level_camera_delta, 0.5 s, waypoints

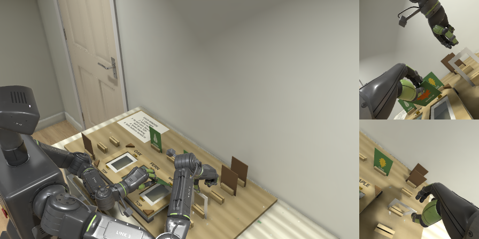R 77 944 908, 0 100 0, 74 0 67, 36, tips 15 21 124, 24 73 125, 7 72 125, -10 40 66, -21 39 59. L -121 973 974, 53 63 57, -53 77 -36, 0, tips 15 -39 124, 24 -54 125, 6 -51 125, -10 -43 57, -22 -42 52. Base. Camera 1977, -1 57 82, 100 2 0

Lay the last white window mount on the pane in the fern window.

R501523500500500500490t500506500i500494500m500494500r500500500l500499499 L498509499507508503500t499494498i500502499m500504498r500500500l500500500 B500500500
